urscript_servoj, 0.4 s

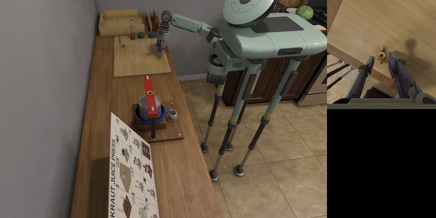R joints 110 100 -72 96 -70 98 -40, 509 -414 71, 17 11 -98, 52 -85 0, 38. Torso joints 610. Base. Camera 706 1000 907, -11 -69 -71, -99 15 1
servoj([1.9219, 1.7447, -1.2552, 1.6757, -1.2187, 1.7079, -0.7044])
rq_move(175)
set_torso([0.610])
set_base([0.000, 0.000, 0.0000])

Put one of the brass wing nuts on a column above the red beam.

servoj([1.9278, 1.7316, -1.2647, 1.6930, -1.2278, 1.6827, -0.6655])
